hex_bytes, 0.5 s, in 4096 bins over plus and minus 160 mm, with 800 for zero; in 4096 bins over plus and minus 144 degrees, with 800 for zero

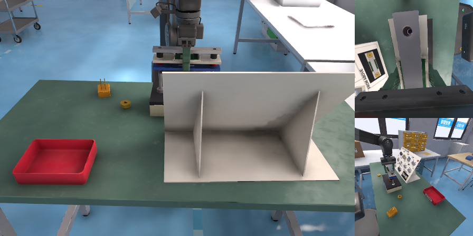R 31 326 743, 0 100 0, 3 0 100, 56. Base. Camera 485, 1 58 81, 100 -1 0

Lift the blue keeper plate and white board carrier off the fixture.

6AE801757800800800A24800800800
